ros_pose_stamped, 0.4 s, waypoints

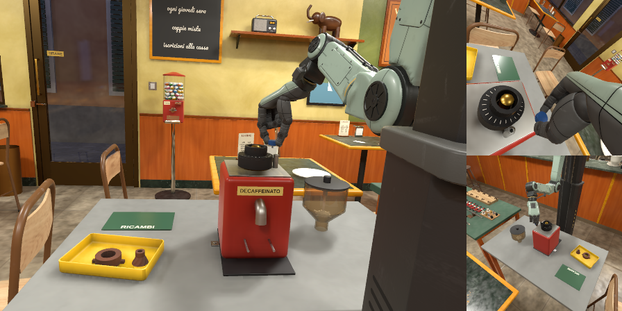R 539 205 287, 0 0 -100, 59 81 0, 8, tips 19 36 148, 21 74 149, 9 53 80, -13 49 71. Camera -325 216 418, 97 11 -21, 12 -99 5
pose: {position: {x: 0.5394, y: 0.2054, z: 0.2870}, orientation: {x: 0.312, y: 0.950, z: 0.000, w: 0.002}}
gripper: {position: 0.0082}
thumb: {thumb_x: 0.0192, thumb_y: 0.0362, thumb_z: 0.1483}
index: {index_x: 0.0211, index_y: 0.0744, index_z: 0.1495}
middle: {middle_x: 0.0086, middle_y: 0.0525, middle_z: 0.0796}
ring: {ring_x: -0.0133, ring_y: 0.0494, ring_z: 0.0712}

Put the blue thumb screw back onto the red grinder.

pose: {position: {x: 0.4924, y: 0.1961, z: 0.2931}, orientation: {x: 0.312, y: 0.950, z: -0.001, w: 0.000}}
gripper: {position: 0.0000}
thumb: {thumb_x: 0.0204, thumb_y: 0.0486, thumb_z: 0.1453}
index: {index_x: 0.0227, index_y: 0.0636, index_z: 0.1463}
middle: {middle_x: 0.0086, middle_y: 0.0535, middle_z: 0.0766}
ring: {ring_x: -0.0133, ring_y: 0.0504, ring_z: 0.0682}
